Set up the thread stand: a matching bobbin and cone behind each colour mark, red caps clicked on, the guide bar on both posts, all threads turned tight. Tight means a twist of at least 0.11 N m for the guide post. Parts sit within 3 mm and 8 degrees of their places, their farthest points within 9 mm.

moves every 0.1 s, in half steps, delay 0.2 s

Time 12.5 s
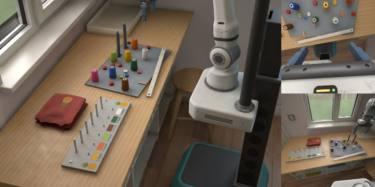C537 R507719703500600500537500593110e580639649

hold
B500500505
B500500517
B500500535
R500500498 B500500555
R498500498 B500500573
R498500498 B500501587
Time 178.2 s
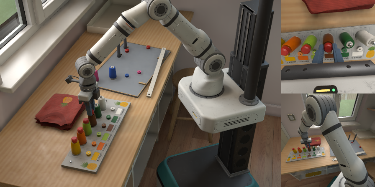C537 R443773579501600500528500596023e513661605

R500498500
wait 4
R500496500
hold
hold
R500500500
hold
hold
hold
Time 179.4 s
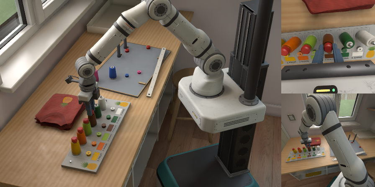C537 R443773579501600500528500596023e513661605

R500500500500500500512
hold
hold
hold
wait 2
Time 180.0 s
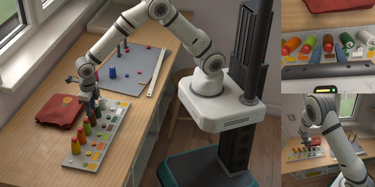C537 R442773579501600500528500596035e513661605

R502494502
R502478504
R505464514
R511458535
R522464560
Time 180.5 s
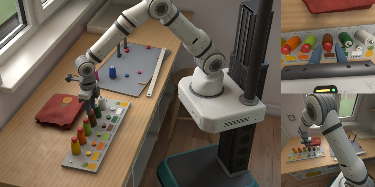C537 R443769580501600500528500596035e515659607

R530474586
R537486603
R540496609
R544504612
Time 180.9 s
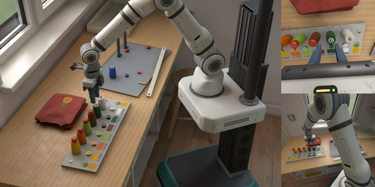C537 R448764596501600500528500596035e522652615

R544508612
R544510612
R542510611
R542510611
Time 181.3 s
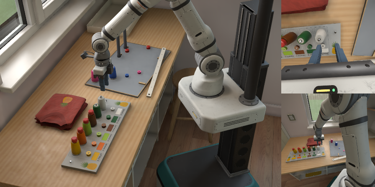C537 R457765619501600499528501596035e529648625

R544512612
R542512611
R542510611
R542510611
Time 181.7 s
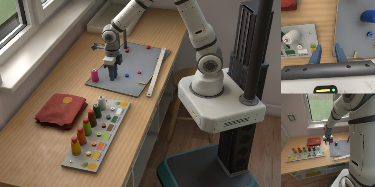C537 R466767642501600499528501596035e534646633

R542510611
R542510611
R542510613
R542510613
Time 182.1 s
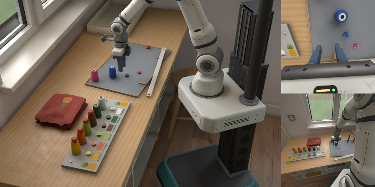C537 R475770665501600499528501596035e536645642

R542512613
R540512611
R540512611502498500500
R542512613
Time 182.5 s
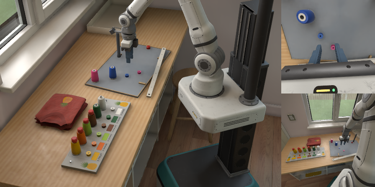C537 R484772688500600499528501596035e538647652

R542512613
R542512613
R542510613
R542512613
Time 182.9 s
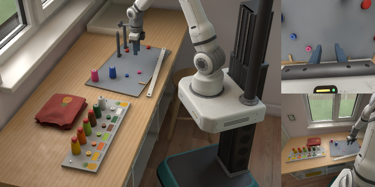C537 R492774711500600499527501596035e539651664

R542514611
R540522607
R535530599
R530536582
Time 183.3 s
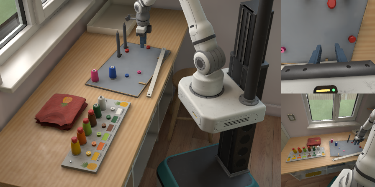C537 R501778734500600499527501596035e540657677

R522534558
R513526537
R505514516
hold
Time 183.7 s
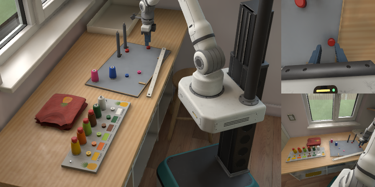C537 R506784747500600499527501596035e540664687

hold
hold
R500518502
R500536502500502500500
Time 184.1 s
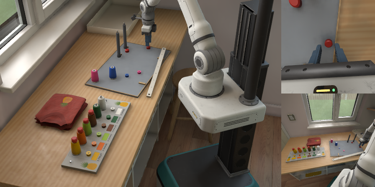C537 R506785748500600500527500596035e540664688

R500536502
R498522500
hold
R500502500
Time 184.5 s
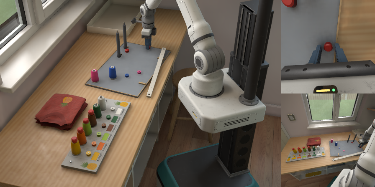C537 R506791748500600500528500596035e539667690

hold
R500500500500500500485
hold
hold
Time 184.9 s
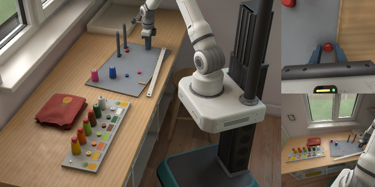C537 R506791748500600500528500596032e539667690

hold
R500500500500500500494
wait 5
R502502500
hold
hold
hold
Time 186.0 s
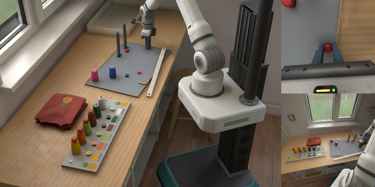C537 R506791748500600500528500596023e539668691

R497474492
R492446479
R482432451502500500500
R472444424
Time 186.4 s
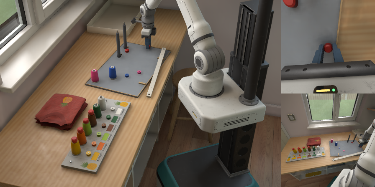C537 R505786746500600500528500596023e540664687

R463462405
R461476399
R460484395
R460486395
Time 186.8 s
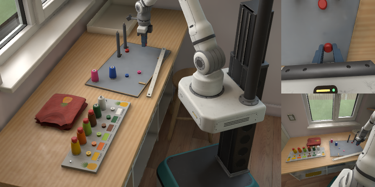C537 R499778728500600501528499596023e539655674

R460486395
R460484395
R460484395
R460484397
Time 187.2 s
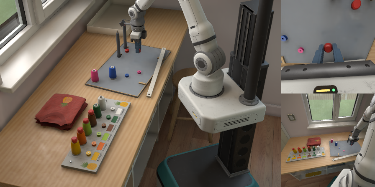C537 R490775707500600501528499596023e538650661

R460484397
R460486395
R458488395
R458490395
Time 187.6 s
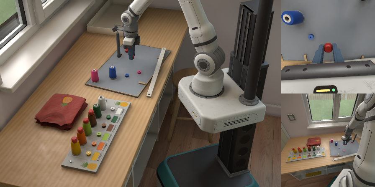C537 R482771685501600501528499596023e538647650

R458488395498500502500
R460488395
R460488395
R460488395
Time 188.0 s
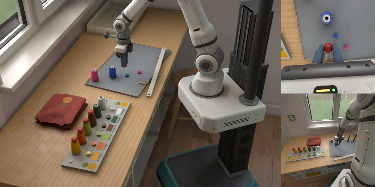C537 R474769663500600501528499596023e536645641

R458486395
R458484395
R460484395
R458484395
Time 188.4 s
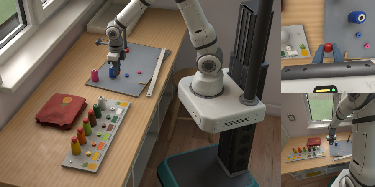C537 R465766641500600501528499596023e534646633

R460486395
R458490395
R460496395
R460502397
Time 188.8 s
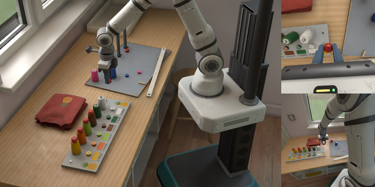C537 R457764619500600501528499596023e530647625

R461510403
R464518413
R473524434
R481522454
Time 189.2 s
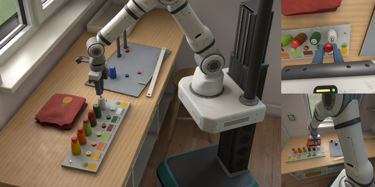C537 R449765599500600501528499596023e522652616

R492512477
R499504492
hold
R500500500500498500500
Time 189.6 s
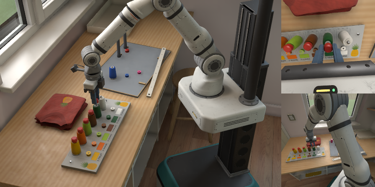C537 R447768593500600500528500596023e519655613

hold
hold
R500506502
R500512502
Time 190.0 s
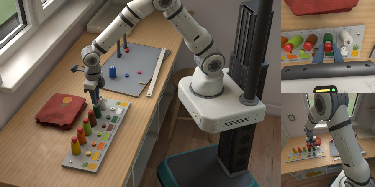C537 R447768593500600500527500596023e519655613

R498518502
R500518502
R500518500
R500516500498500500500
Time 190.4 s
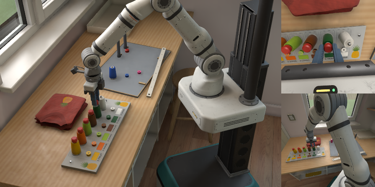C537 R446772593500600500527500596023e517656612

R500504500
R500498500
hold
hold
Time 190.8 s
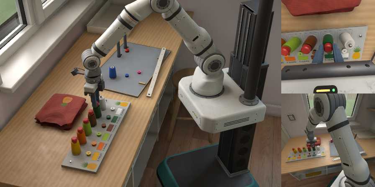C537 R446773593500600500527500596023e517656613

hold
hold
R500496500
hold
hold
R500500500
hold
hold
hold
R500500500500500500512
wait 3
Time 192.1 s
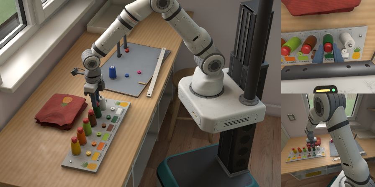C537 R446773593500600500527500596023e517657612

hold
hold
R502494502
R502480504
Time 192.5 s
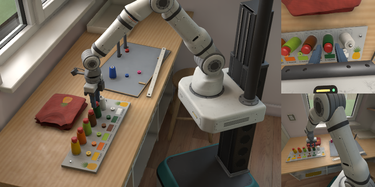C537 R446773593500600500527500596035e517657612

R503466512
R506460531500498500500
R512464555502494500500
R518474582502492500500
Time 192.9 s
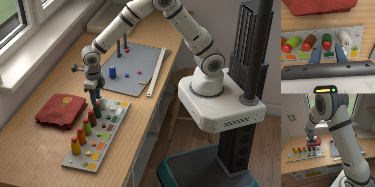C537 R447767596500600500526500596035e520654615

R525486600500492500495
R528494610500490498500
R528496610500490498500
R528500610500490500500
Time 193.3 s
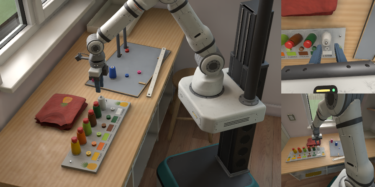C537 R451763615500600500520500598030e526650623

R528500610502492500500
R528500612502492500500
R528500610502490500500
R528502612500490500500
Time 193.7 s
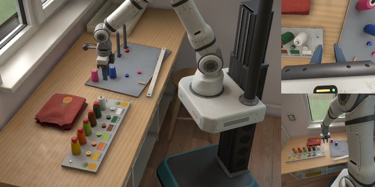C537 R457763638500600500514500599030e530647632

R528502612500490500500
R528502610502490500500
R528500610502490500500
R528500610502492500500
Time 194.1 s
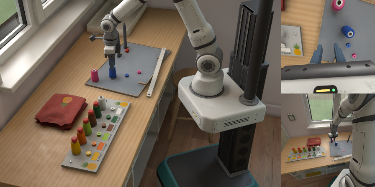C537 R463764661500600499507501600030e532647640

R528502612502492500500
R530502611502490498500
R528500610502490498500
R528500610500492500500
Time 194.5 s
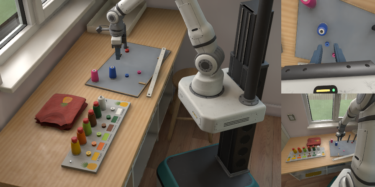C537 R469764684500600500500500600030e534648650

R528502612500492500500
R526502612502490500500
R520506610502490500500
R510510603502492500500
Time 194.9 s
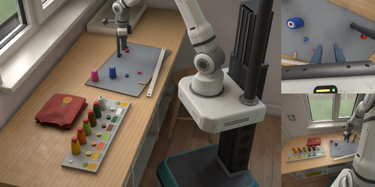C537 R474764707500600500493500600030e534652660

R503516590502494500500
R495518566
R493516542500498500500
R495510520
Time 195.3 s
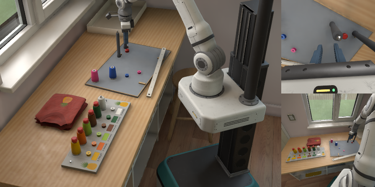C537 R476767726500600500489500599030e531658671

hold
hold
hold
hold
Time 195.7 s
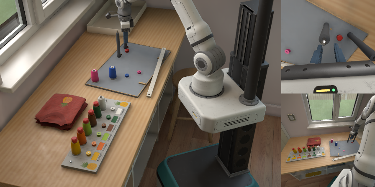C537 R475768728500600500488500599030e530659673

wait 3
R486504495
R475508492500498498500
R464508493
R462504495
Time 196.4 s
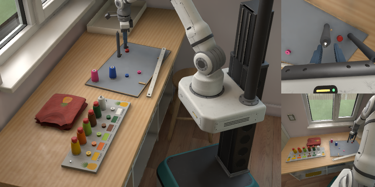C537 R472769727500600500488500599030e528660673

R468502496
R474502496
R482502499
R490502499
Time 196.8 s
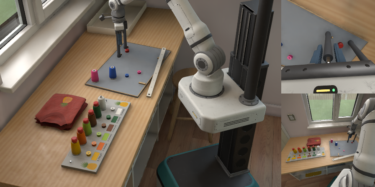C537 R466770727501600500487500599030e524663673

R496500500
hold
R500498500500500500484
R500500500
hold
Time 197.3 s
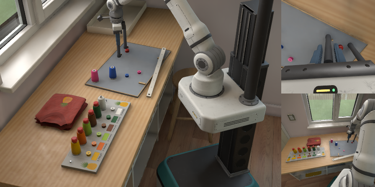C537 R464770726501600500487500599030e523664673

hold
hold
hold
R495474488500492500496
R488450471500482500500
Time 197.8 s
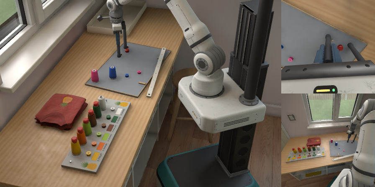C537 R464770726501600500487500599017e523664673

R482442451500472500500
R477454438500466500500
R473464430500464500500
R474470424500462500500
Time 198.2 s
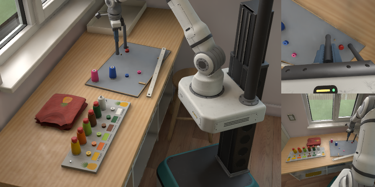C537 R462762719501600500473500596017e525659666

R472472418500460500500
R472474416498458500500
R472476414498458500500
R472476414498458500500
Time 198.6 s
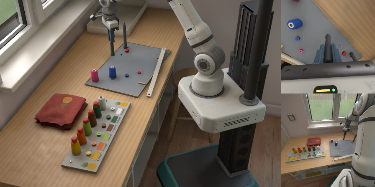C537 R456755703500600501448499585017e526654657

R474478412500458500500
R474480412500458500500
R475484410500458502500
R475486410498458500500
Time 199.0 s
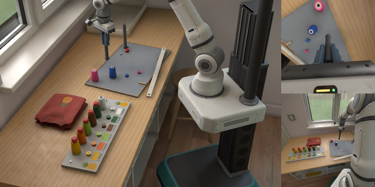C537 R450751685500600501424500565017e526652649

R477488410498458500500
R479490410500458500500
R481494408500458500500
R479496408498458500500
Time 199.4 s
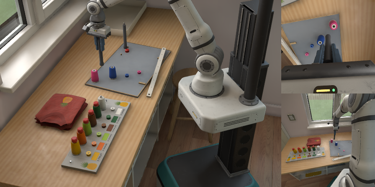C537 R445748667500600500408500540017e526650641

R479500408498458500500
R481502408500458500500
R481502408500458500500
R481504408498458500500
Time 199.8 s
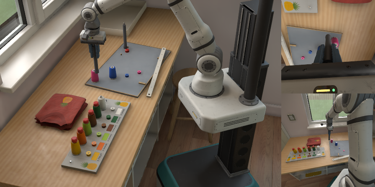C537 R441748648500600500401500510017e525650634

R481506408498458500500
R481506408500460502500
R481506408500460502500
R479508408498458500500
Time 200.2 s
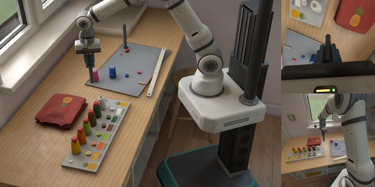C537 R437749628500600500402500480017e521652627

R477506408498458500500
R477506408500458500500
R479504408500458500500
R477504410500458500500
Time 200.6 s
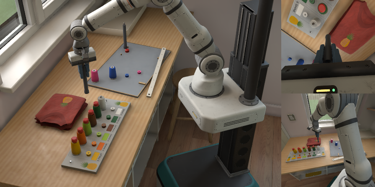C537 R433750609500600500412500452017e517655620

R473504410498458500500
R473504408498458500500
R473502408500458500500
R473500410500458500500
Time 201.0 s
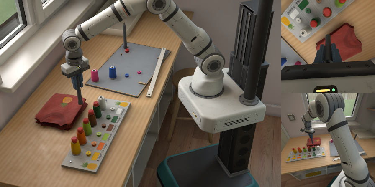C537 R427751591500600500431500428017e511661611

R473500410500458500500
R475502410498458500500
R477504408498458500500
R479504408498458502500
